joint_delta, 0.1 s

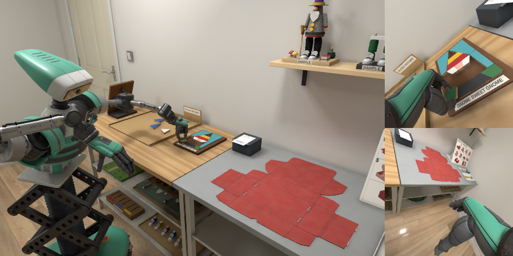R joints 47 117 -11 138 99 -61 44, 404 -290 226, 0 0 -100, 100 0 0, 96, tips 15 -12 123, 21 106 124, 4 106 125, -13 107 122, -28 104 102. L joints 77 65 -68 107 43 -91 89, 557 354 42, -1 -1 -100, -65 -76 1, 12, tips 15 -28 124, 15 -65 125, 7 -45 63, -10 -42 56, -22 -42 51. Torso joints 175. Base. Camera 752 -1092 725, -8 92 -39, 100 8 -3

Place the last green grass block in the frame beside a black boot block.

L495499498498496506503488t501490498i501510497m500500500r500501500l500500500 B500500500
